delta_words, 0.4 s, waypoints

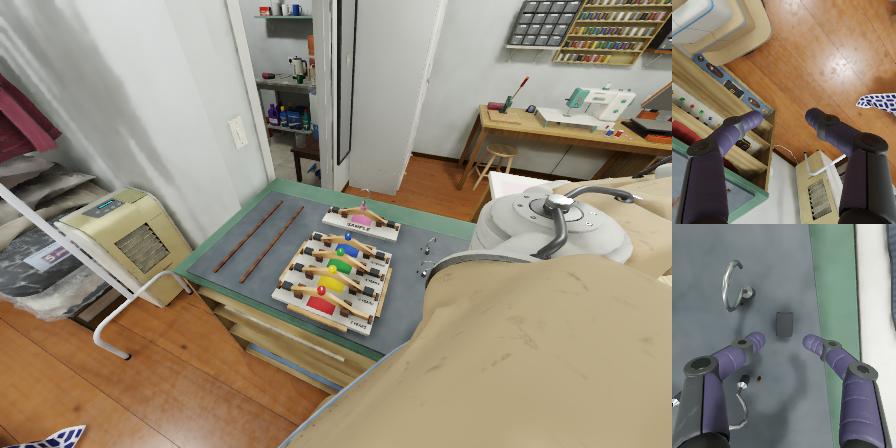R 471 577 430, 14 97 20, 83 0 -56, 36, tips 0 -26 146, 0 26 146. L -436 423 -30, 0 100 -1, -91 0 -42, 41, tips 0 29 146, 0 -29 146. Base. Head -48 43. Camera 650, 0 68 73, 100 0 0

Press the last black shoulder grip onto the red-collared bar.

R right 2 down 12 away 2 tipaway 0 close 1t500500499i500500500 L near 1 tipaway 0i500499500 B500500500
